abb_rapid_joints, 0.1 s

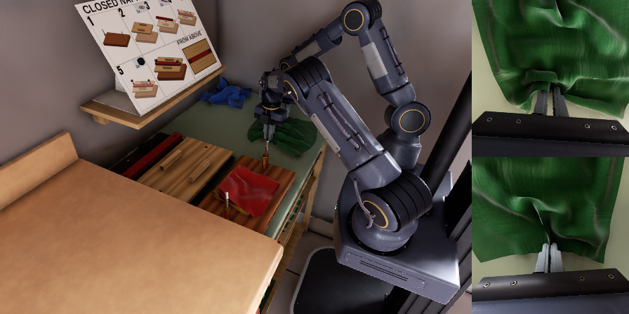R joints -12 39 -37 94 0 46 -108, 487 -337 14, 0 -5 -100, 100 4 0, 2. L joints -33 68 11 63 -29 65 -44, 488 -151 15, 0 -1 -100, -99 15 0, 8. Torso joints 438. Base. Camera 161 797 680, 35 -71 -61, -89 -45 1
T_ROB_R: MoveAbsJ [-12.1,39.2,-36.5,93.7,0.0,46.1,-108.5], vmax, fine, tool0;
T_ROB_R: g_MoveTo 2.0;
T_ROB_L: MoveAbsJ [-33.3,67.9,11.4,63.1,-28.5,65.4,-43.9], vmax, fine, tool0;
T_ROB_L: g_MoveTo 8.2;
Set_torso [437.6];
Set_base [0.0,0.0,0.0];

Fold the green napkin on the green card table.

T_ROB_R: MoveAbsJ [-11.7,39.3,-36.9,90.3,0.1,49.3,-108.4], vmax, fine, tool0;
T_ROB_R: g_MoveTo 1.4;
T_ROB_L: MoveAbsJ [-32.7,67.0,10.7,61.7,-27.9,67.3,-42.8], vmax, fine, tool0;
T_ROB_L: g_MoveTo 7.6;
